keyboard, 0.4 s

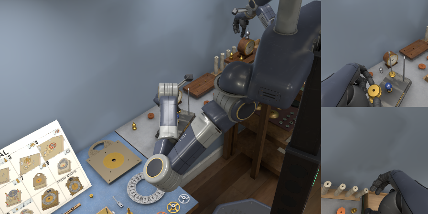R 360 826 1581, 0 100 0, -30 0 95, 37, tips 15 21 124, 23 72 125, 6 73 125, -10 41 66, -22 39 59. L -3 874 1065, 31 93 21, 52 2 -85, 16, tips 17 -25 107, 18 -67 108, 6 -45 63, -10 -43 56, -22 -42 51. Base. Camera 1889, -4 63 77, 100 7 0

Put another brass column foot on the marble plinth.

L> a1 f8 s1 x15
